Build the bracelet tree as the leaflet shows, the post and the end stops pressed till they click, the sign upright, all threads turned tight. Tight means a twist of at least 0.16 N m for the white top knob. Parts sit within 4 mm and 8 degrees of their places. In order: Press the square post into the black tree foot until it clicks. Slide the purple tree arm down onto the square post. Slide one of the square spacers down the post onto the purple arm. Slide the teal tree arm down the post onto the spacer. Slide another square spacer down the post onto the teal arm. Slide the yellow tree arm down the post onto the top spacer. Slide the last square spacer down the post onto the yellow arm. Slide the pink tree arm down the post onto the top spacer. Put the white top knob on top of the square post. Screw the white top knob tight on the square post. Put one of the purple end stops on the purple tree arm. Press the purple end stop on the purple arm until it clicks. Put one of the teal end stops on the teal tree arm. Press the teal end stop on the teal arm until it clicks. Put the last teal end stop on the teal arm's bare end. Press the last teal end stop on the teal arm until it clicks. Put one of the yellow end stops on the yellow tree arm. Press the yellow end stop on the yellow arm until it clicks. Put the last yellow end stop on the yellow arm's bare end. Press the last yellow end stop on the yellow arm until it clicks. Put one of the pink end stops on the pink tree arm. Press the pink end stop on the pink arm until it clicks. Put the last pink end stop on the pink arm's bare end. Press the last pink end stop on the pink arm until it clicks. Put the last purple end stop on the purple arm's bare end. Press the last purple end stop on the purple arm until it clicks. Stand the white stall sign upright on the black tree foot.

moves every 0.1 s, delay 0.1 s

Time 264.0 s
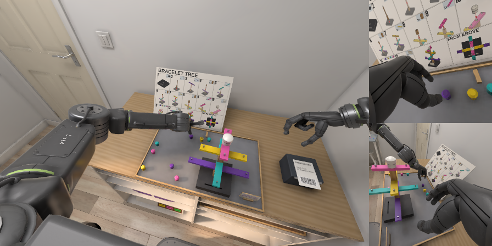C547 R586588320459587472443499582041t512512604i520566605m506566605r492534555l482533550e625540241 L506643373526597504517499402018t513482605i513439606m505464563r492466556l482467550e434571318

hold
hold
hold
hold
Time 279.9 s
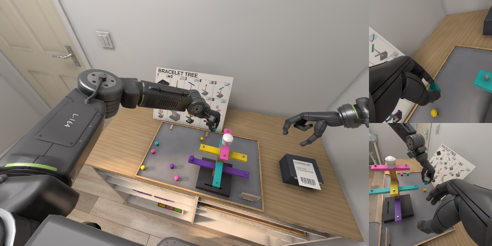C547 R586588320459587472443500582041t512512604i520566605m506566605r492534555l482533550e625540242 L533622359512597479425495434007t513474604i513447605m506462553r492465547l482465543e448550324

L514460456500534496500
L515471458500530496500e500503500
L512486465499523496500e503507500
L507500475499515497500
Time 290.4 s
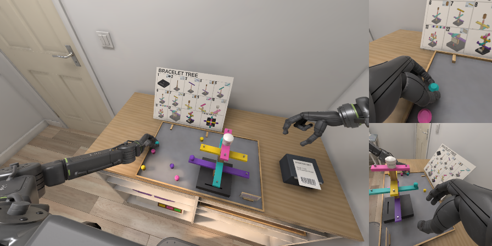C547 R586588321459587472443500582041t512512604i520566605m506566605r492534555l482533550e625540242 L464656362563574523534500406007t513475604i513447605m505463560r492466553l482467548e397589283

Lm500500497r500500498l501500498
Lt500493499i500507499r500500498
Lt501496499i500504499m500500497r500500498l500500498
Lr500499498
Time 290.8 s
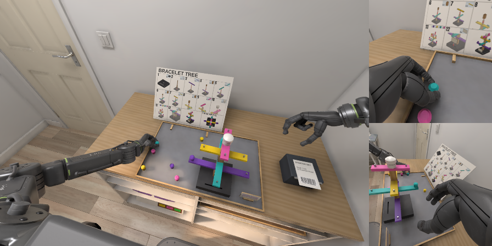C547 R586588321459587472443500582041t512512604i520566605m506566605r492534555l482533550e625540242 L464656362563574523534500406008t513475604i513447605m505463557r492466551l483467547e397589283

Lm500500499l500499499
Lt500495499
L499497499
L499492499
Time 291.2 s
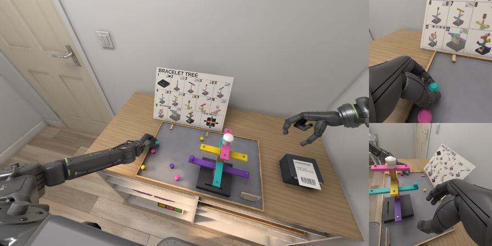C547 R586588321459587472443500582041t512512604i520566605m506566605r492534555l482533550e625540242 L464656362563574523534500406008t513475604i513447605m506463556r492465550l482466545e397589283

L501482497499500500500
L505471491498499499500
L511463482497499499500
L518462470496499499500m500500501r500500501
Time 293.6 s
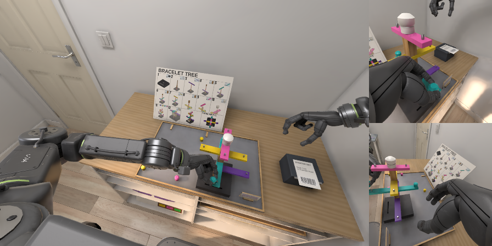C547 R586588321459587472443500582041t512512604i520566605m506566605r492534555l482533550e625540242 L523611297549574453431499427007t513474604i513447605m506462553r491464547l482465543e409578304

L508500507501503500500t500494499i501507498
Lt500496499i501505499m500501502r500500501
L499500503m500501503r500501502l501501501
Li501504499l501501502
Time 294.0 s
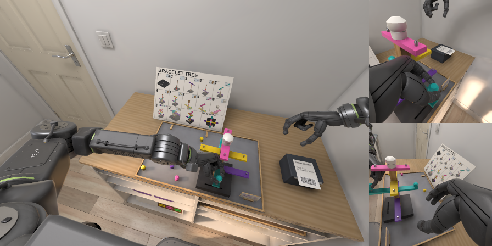C547 R586588321459587472443500582041t512512604i520566605m506566605r492534555l482533550e625540242 L527611298547574452428500430008t513475604i513447605m506463554r491464548l482465543e414577308

Lm500500502r500501502
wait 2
L498500499
L498501498502500499500
L497502497503500499500
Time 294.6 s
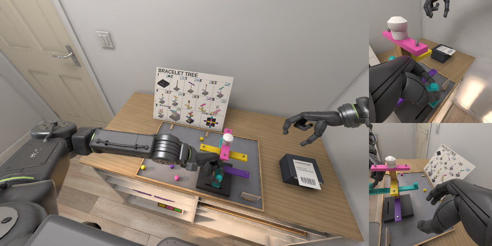C547 R586588321459587472443500582041t512512604i520566605m506566605r492534555l482533550e625540242 L527611299547575453428500430008t513475604i513446605m506463556r491465550l482466545e414577308

L497503497504500499500
L498504498503500499500
L498505498
L499506499
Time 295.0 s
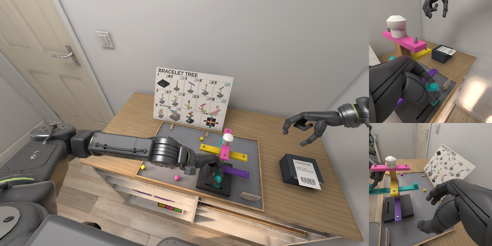C547 R586588321459587472443500582041t512512604i520566605m506566605r492534555l482533550e625540242 L526613298548576455428504430008t513475604i513446605m506463556r491465550l482466545e413579307

L499506499
L499505499
L499503499
hold
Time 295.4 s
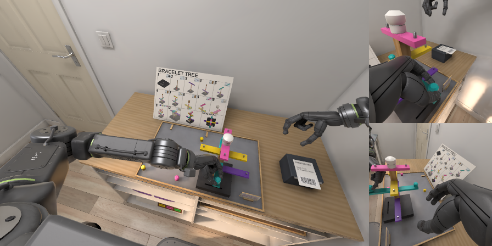C547 R586588321459587472443500582041t512512604i520566605m506566605r492534555l482533550e625540242 L526615298548576455428504430008t513475604i513446605m506463556r491465550l482466545e413579306

hold
L499500499
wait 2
Lt501498500i500503500
L499499499t501500500i500501500
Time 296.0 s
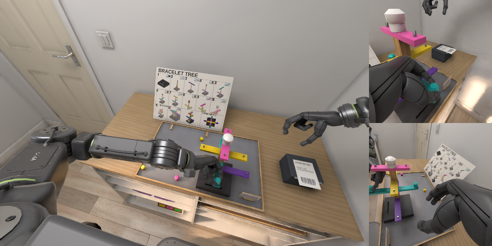C547 R586588321459587472443500582041t512512604i520566605m506566605r492534555l482533550e625540242 L526615298548576455428504430008t513475604i513446606m506463556r491465550l482466545e413580306

L500497499t500501500i500499500
L500495499t499502500i500498500
L500493499t499502500i500497500
L499492500t500502500
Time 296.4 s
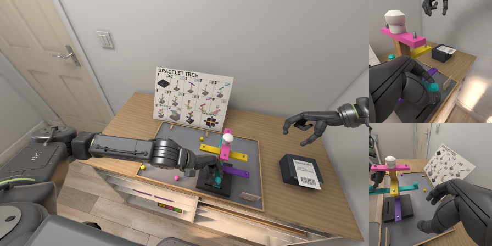C547 R586588321459587472443500582041t512512604i520566605m506566605r492534555l482533550e625540242 L526614298548576455428504430011t513477604i513444606m506463556r491465550l482466545e413579306

L499492500t500495500i500507500m499501506r500501506l500501505
L499492500i500507500
L499493499i500508499m500500505l500501504
Lt500495500i501508499r500500501
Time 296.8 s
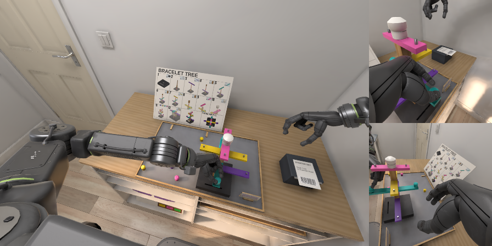C547 R586588321459587472443500582041t512512604i520566605m506566605r492534555l482533550e625540242 L526612298548576455429504430004t513473605i513449606m505464561r492466555l482467549e413578307

Lt500496500
Lt500496500i501505500
L500501499t500495500i500504500
L500503499t500495500
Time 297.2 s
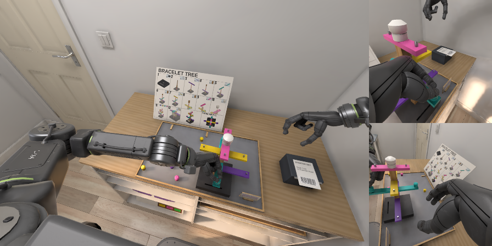C547 R586588321459587472443500582041t512512604i520566605m506566605r492534555l482533550e625540242 L526611298548576455428504430000t513468605i514456606m505463562r492466556l482467550e413578307

L499505499t500495500
L499505499t500495498i501505498
L499506499t501495498m500500498r500500498l500500498
L499506499t500494498i501506498m500500497
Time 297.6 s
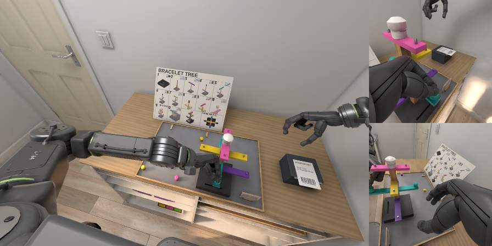C547 R586588321459587472443500582041t512512604i520566605m506566605r492534555l482533550e625540242 L526612298548576455428504430000t514468605i514459605m505463562r492466555l482467550e413579307

L499507499t500492497i501507497r500500497
L499508499t500490497i501508497m500500497l501499498
L499508500r500500498
L499499500m500500498r500500498l501499498
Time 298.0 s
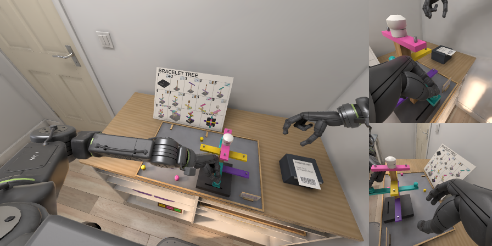C547 R586588321459587472443500582041t512512604i520566605m506566605r492534555l482533550e625540242 L527613299548575455428505430000t514468605i515460604m505463558r492466552l482467547e413579307

Lm500500498r500499498l500500498
hold
Lr500499499l500500499
hold
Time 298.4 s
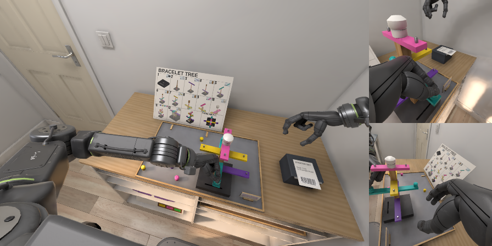C547 R586588321459587472443500582041t512512604i520566605m506566605r492534555l482533550e625540242 L526613298548575455428504430000t514468605i514460604m506463556r492465550l482466545e413579307

hold
L497496500
L492491502501500500500
L478486506502499499500t500496498i500501499m500500501r500500501l500500501
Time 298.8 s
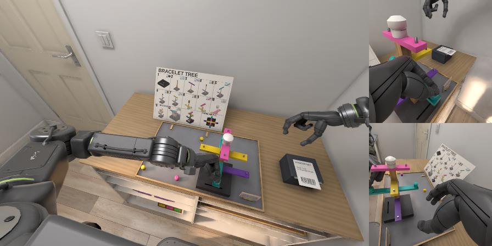C547 R586588321459587472443500582041t512512604i520566605m506566605r492534555l482533550e625540242 L526612299548576455429504430000t513468605i514460605m506463556r492465550l482466545e413579307

L463484510503497499500t500506499i499487502m500500504r500501503l501501502
L447489517505493500500t500513500i498480502m500500505r500502503l500501505
L439497525507488502500t500513500i498481501m500500505r500502503
L446507541507484506500i499488499r500500502
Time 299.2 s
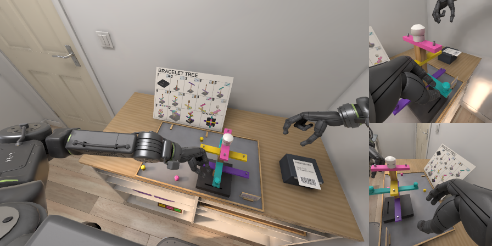C547 R586588321459587472443500582041t512512604i520566605m506566605r492534555l482533550e625540242 L514608303550577461432507427008t513476605i513447607m506463560r492467553l482467548e403572302

L460515555507480510500
L483522567505479513500i500498499r500499501e508502508
L502528571504479514500e528513523
L516531571504481514500r500500501e543519532
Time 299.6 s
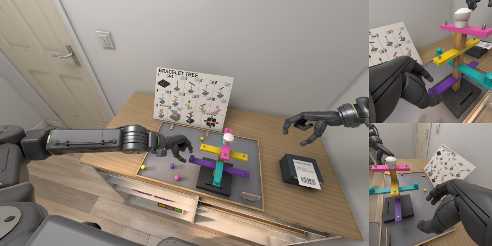C547 R586588321459587472443500582041t512512604i520566605m506566605r492534555l482533550e626540242 L502613322548585477448506415018t513482605i513440605m506463562r492466555l482467550e395568296

L522533569503482514500e550521533
L525534567503484513500e555520532
L526535565503486512500
L526535564503487511500
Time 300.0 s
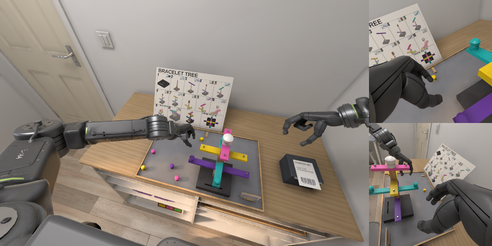C547 R586588321459587472443500582041t512512604i520566605m506566605r492534555l482533550e625540242 L508625345538592487465501406018t513482605i513439605m506463562r492466555l482467550e409574306

L526534562503488511500
L524532553502490509500
L520530542502492507500
L514526526502495505500e539508506
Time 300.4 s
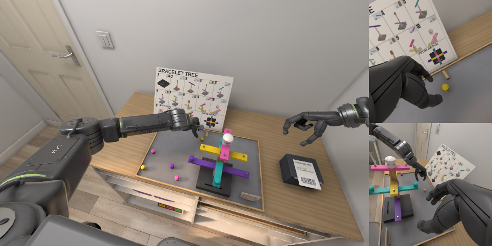C547 R586588321459587472443500582041t512512604i520566605m506566605r492534555l482533550e625540242 L516636365528596492476499403018t513482605i513439605m506463562r492466555l482467550e428579313

L509521512502497503500e526506502
L505513502
hold
hold
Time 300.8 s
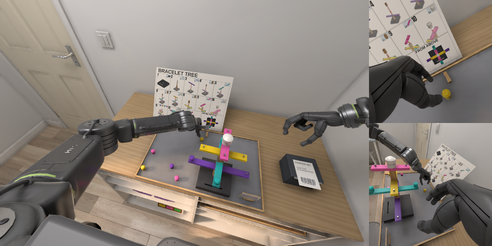C547 R586588320459587472443500582041t512512604i520566605m506566605r492534555l482533550e625540242 L519643370525597495480500402018t513482605i513439605m506463562r492466555l482467550e438581315

L500500499
hold
hold
L500503499
L500508499
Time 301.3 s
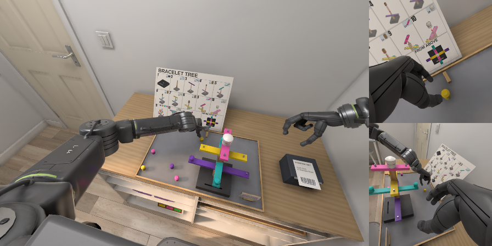C547 R586588320459587472443500582041t512512604i520566605m506566605r492534555l482533550e625540242 L519644370525597495480500402018t513482605i513439605m506463562r492466555l482467550e438582314

L502516499
L503522499500499500500
L505525498
L505523498
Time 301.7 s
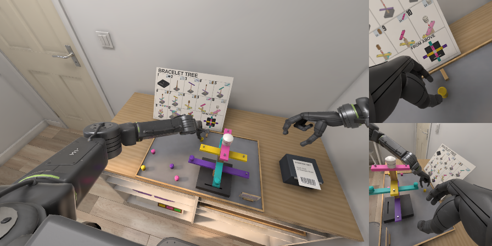C547 R586588320459587472443500582041t512512604i520566605m506566605r492534555l482533550e625540242 L520649370525597495480500402018t513482605i513439605m506463562r492466555l482467550e440584314

L504518498
L502511499
L500506499
hold
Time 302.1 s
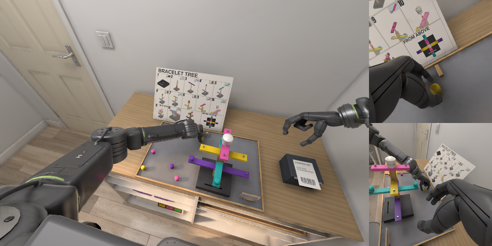C547 R586588320459587472443500582041t512512604i520566605m506566605r492534555l482533550e625540242 L522655369525597495480500402018t513482605i513439605m506463562r492466555l482467550e444587312

hold
Lt500497500i500502500
Lt500494500i500504500
Li500504500
Lt500495500i500504500
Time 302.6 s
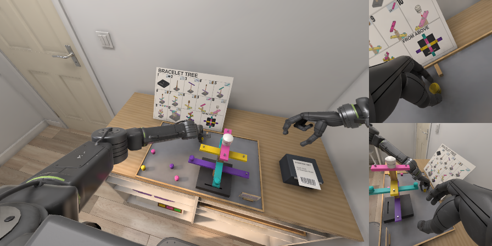C547 R586588320459587472443500582041t512512604i520566605m506566605r492534555l482533550e625540242 L522656369525597495481500402015t513480605i513441605m506463562r492466555l482467550e445588312

Lt500496500i500504500
Lt500496500i500504500
hold
Lt500496499i501504499m500500499
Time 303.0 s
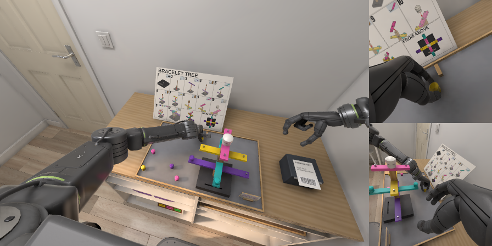C547 R586588320459587472443500582041t512512604i520566605m506566605r492534555l482533550e625540242 L522656369525597495481500402008t513475605i513445606m506463562r492466555l482467550e445588312

Lt500491497i501508497m500500497r500500498l500500498
Lt501489497i502510497l501500498
Li501510497m500500497r500500497
Lt501489497m500500497l501499498
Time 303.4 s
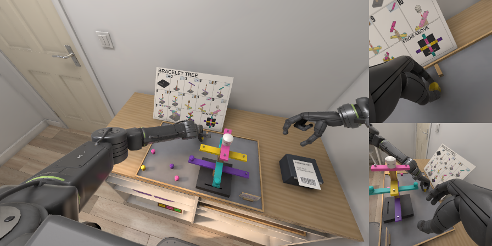C547 R586588320459587472443500582041t512512604i520566605m506566605r492534555l482533550e625540242 L522656369525597495481500402007t513474605i513446605m506463560r492466554l482467549e445588312

Lr500500498
Lm500500497r500500498l500500498
hold
Lm500500497r500500498l500500498
hold
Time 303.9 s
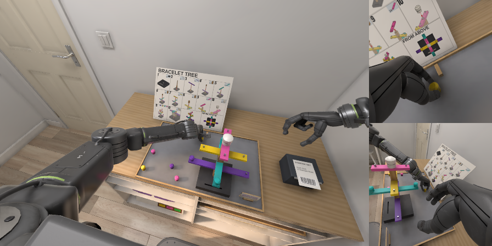C547 R586588320459587472443500582041t512512604i520566605m506566605r492534555l482533550e625540242 L522656369525597495481500402007t513474605i513446605m506463556r492467551l482467546e445588312

Lm500500498r500500498l500500498
hold
hold
Lm500499499r500499499l500499499
L498499499
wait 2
L499499499r499499499l500499499
hold
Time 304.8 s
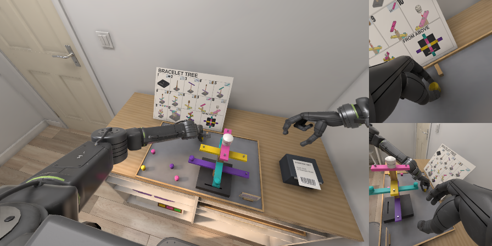C547 R586588320459587472443500582041t512512604i520566605m506566605r492534555l482533550e625540242 L522655369525597495481500402007t513474605i513446605m506462553r492465547l482465543e444588312

L499496499
L499491499500501500500
L500481498500504500500
L504468497499508500500e492481510
L510456495499514501500e494473514
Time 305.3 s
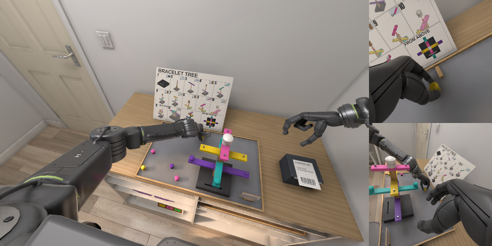C547 R586588320459587472443500582041t512512604i520566605m506566605r492534555l482533550e625540242 L522651369525597494477500403007t513474605i513446605m506462553r491465547l482465542e442585313

L518448492498520502500
L524446489497526503500
L527445486496530503500
L529446483496532502500
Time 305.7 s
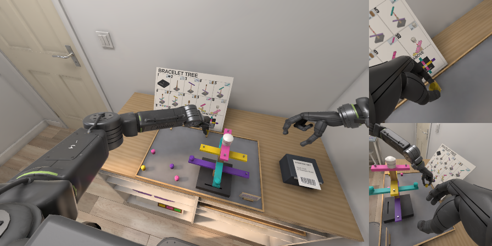C547 R586588320459587472443500582041t512512604i520566605m506566605r492534555l482533550e625540242 L528636367520597487457497410007t513474605i513446605m506462553r491465547l482465542e442577317

L530446481496534502500
L531449476496534501500
L531450472496535501500
L531454466496535500500
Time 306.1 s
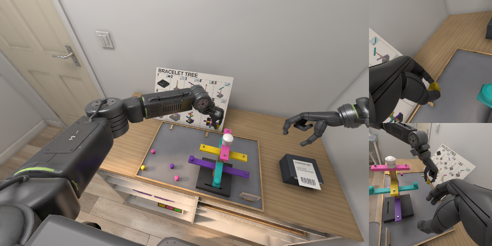C547 R586588320459587472443500582041t512512604i520566605m506566605r492534555l482533550e625540242 L539617359510597476424492436007t513474605i513446605m506462553r491465547l482465542e449566321

L530458462496535500500
L529463457497534499500
L527466452497534499500e529489499
L524470448497533498500e528490499
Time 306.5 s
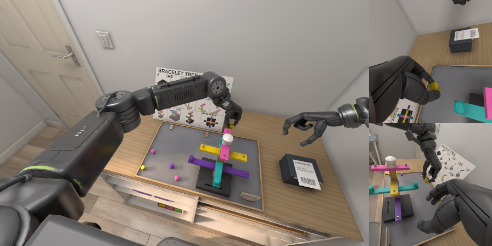C547 R586588320459587472443500582041t512512604i520566605m506566605r492534555l482533550e625540242 L548606348501596472407491465007t513474605i513446605m506462553r491465547l482465542e456563322

L521473445497532497500
L515477443498531496500
L507479441500530494500e506497499
L497485445501527493500e496493502
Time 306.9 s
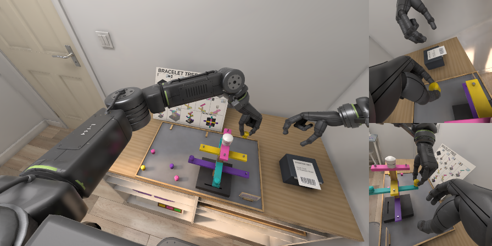C547 R585588320459587472443500582041t512512604i520566605m506566605r492534555l482533550e625540242 L554597330493595471400493501007t513474605i513446605m506462553r491465547l482465542e463560321

L487492451502522494500e487496503
L483501465501515495500
L485509480501509497500
L490511493
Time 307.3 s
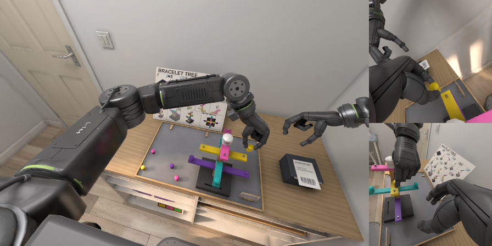C547 R585588321459587472443500582041t512512604i520566605m506566605r492534555l482533550e625540242 L551595316493597475403500524007t513474605i513446605m506462553r491465547l482465542e460559322

hold
L497503500
hold
hold
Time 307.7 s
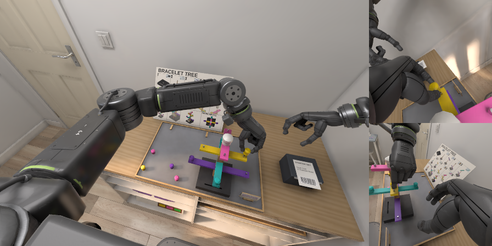C547 R586588321459587472443500582041t512512604i520566605m506566605r492534555l482533550e625540242 L550597315493597475404500527007t513474605i513446605m506462553r491465547l482465542e458561322

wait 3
L499500498
L498501498501500499500
L497502497502500499500
L496503497503500499500
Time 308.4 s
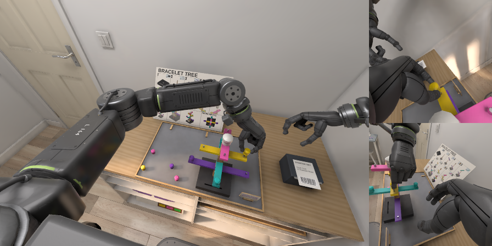C547 R586588321459587472443500582041t512512604i520566605m506566605r492534555l482533550e625540242 L550597315493597475404500527007t513474605i513446605m506462553r491465547l482465542e457561322

L496504497
L497505498
L498506498
L499506499
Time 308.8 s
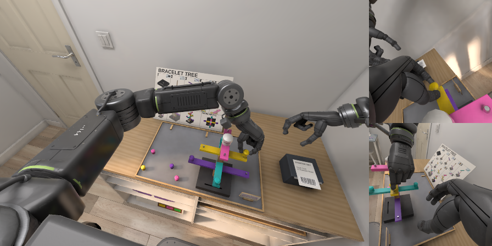C547 R586588321459587472443500582041t512512604i520566605m506566605r492534555l482533550e625540242 L549599314494597478404500527007t513474605i513446605m506462553r491465547l482465542e456562322

L499504499
L499503499
hold
hold
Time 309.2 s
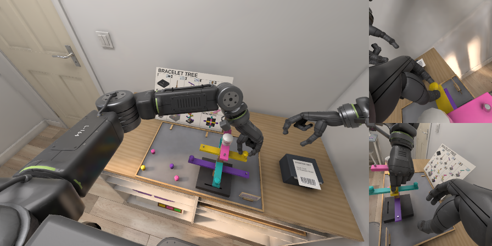C547 R586588321459587472443500582041t512512604i520566605m506566605r492534555l482533550e625540242 L549601314494597478404500527007t513474605i513446605m506462553r491465547l482465542e456563322

hold
Lt501492497i501507498r500499500
Lt500497499i500503499
L499498499t500501500i500499500r500501500
L499496499t500501500i500499500r500501500
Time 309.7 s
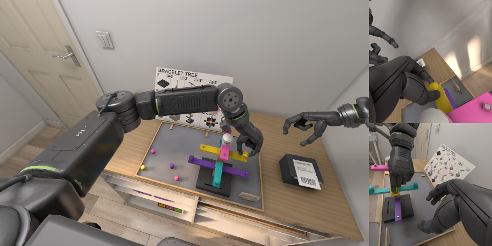C547 R586588321459587472443500582041t512512604i520566605m506566605r492534555l482533550e625540242 L549601314494597478404500527008t513474604i513445605m506462553r491464547l482465542e456563322

L500494499t500502500i500498500
L500492499t500502500i500498500
L500492499t500497500i500502500m499501510r500501508l501502508
L500492499t500495500i500504500
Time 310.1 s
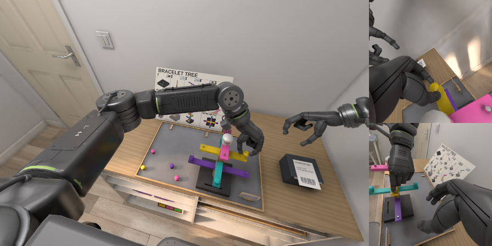C547 R586588321459587472443500582041t512512604i520566605m506566605r492534555l482533550e625540242 L549600314494597478404500527011t513476604i512443605m506462553r492465547l482465542e457562322

L500493499
Lt500495500i500504500
L499496499t500496500i501504500r500500501
Lt500496500i501504500
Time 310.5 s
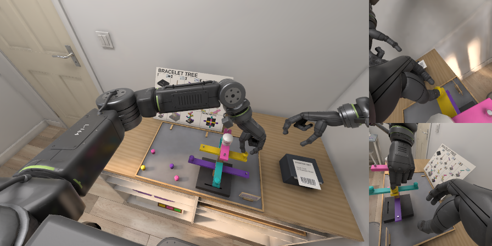C547 R586588321459587472443500582041t512512604i520566605m506566605r492534555l482533550e625540242 L550597314494597478404500527002t513470605i513447605m505463562r492466555l482467550e457561322

L498499499t500496500i501504500
L498502499t500496500i500504500
L499504499t500496500i500504500
L499505499t500497500i500504500
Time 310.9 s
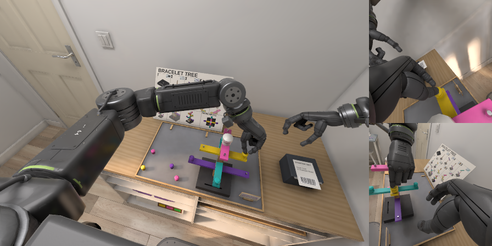C547 R585588321459587472443500582041t512512604i520566605m506566605r492534555l482533550e625540242 L550597314494597478404500527000t513466605i514452605m505463562r492466556l482467550e457561322

L499505499i501505500
L498507499t500497499i500503499
L499508499t500492497i501507497m500500499r500500499l500500499
L499510499t500491497i501509497m501500497r500500497l500500498
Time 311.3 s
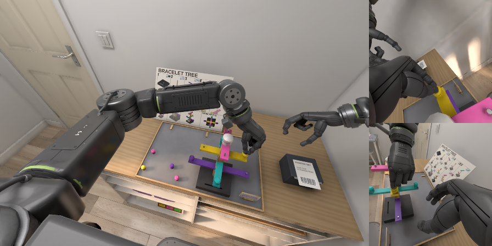C547 R586588321459587472443500582041t512512604i520566605m506566605r492534555l482533550e625540242 L550598314494597478404501527000t513464605i514455606m505463562r492466556l482467550e457562322

L499500500t500491497i501509497
L499500499m500500497l500500498
Lt500492497i501507497m500500497r500500498l500500498
L499500499t500492497i501506498r500500498
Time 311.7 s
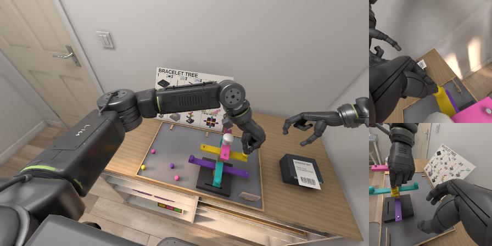C547 R586588321459587472443500582041t512512604i520566605m506566605r492534555l482533550e625540242 L550598314494597478404500527000t513464605i514457605m505463559r492466553l482467548e458562322

Lt500494497i501504498m500500498r500499498l500499498
Lt500494497i501503498m500500499r500499499l500500499
Lt500496498i501501499m500500501r500499500
hold
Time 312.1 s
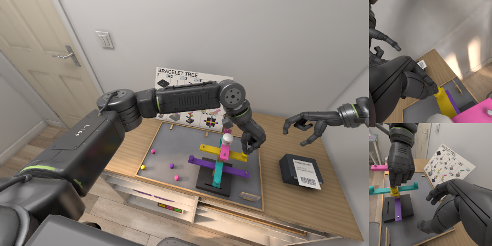C547 R586588321459587472443500582041t512512604i520566605m506566605r492534555l482533550e625540242 L550598314494597478404500527000t513465604i514457605m505463557r492466551l482466546e457562322

Lm500500501
L499497499
L501491499
L503481508501496501500t500499499i500498500l501500501
L504472521501490502500t500509500i499487502m500500502r500500502
